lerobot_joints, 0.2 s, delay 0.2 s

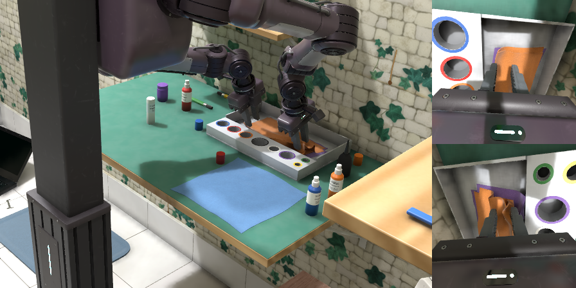R joints 73 22 -113 72 -43 -23 48, 576 -113 51, 36 0 -93, -93 1 -36, 24. L joints 19 6 -31 72 -11 -67 -49, 577 74 49, 36 0 -93, 93 -1 36, 24. Torso joints 890. Base. Camera -694 -990 852, 64 61 -48, 71 -71 5
{"right_j1.pos": 72.7, "right_j2.pos": 21.6, "right_j3.pos": -113.5, "right_j4.pos": 71.8, "right_j5.pos": -42.6, "right_j6.pos": -23.1, "right_j7.pos": 48.5, "right_grip.pos": 22, "left_j1.pos": 19.2, "left_j2.pos": 6.1, "left_j3.pos": -31.2, "left_j4.pos": 72.4, "left_j5.pos": -10.9, "left_j6.pos": -66.9, "left_j7.pos": -49.0, "left_grip.pos": 22, "t1.pos": 890.0, "forward.pos": 0.0, "left.pos": 0.0, "turn_left.pos": 0.0}

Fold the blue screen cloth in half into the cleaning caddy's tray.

{"right_j1.pos": 75.3, "right_j2.pos": 27.5, "right_j3.pos": -111.9, "right_j4.pos": 84.0, "right_j5.pos": -47.0, "right_j6.pos": -27.6, "right_j7.pos": 52.6, "right_grip.pos": 28, "left_j1.pos": 14.1, "left_j2.pos": 8.0, "left_j3.pos": -31.0, "left_j4.pos": 84.1, "left_j5.pos": -11.8, "left_j6.pos": -73.4, "left_j7.pos": -47.4, "left_grip.pos": 28, "t1.pos": 890.1, "forward.pos": 0.0, "left.pos": 0.0, "turn_left.pos": 0.0}
